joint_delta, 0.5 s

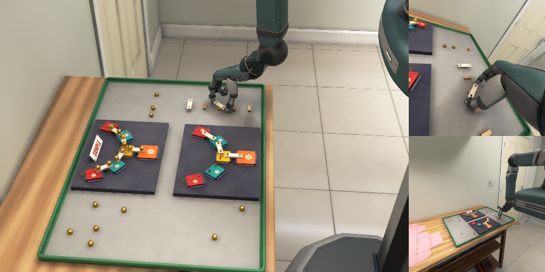R joints 22 72 113 -46 25, 507 -150 23, 19 20 -96, 75 -67 1, 24, tips 16 19 124, 15 73 126, 7 43 72. Torso joints 875. Base. Camera 429 1045 945, 8 -75 -66, -100 -10 -1

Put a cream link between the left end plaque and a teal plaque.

R476478483570186485t499503500i500497500m500500500 B500500500
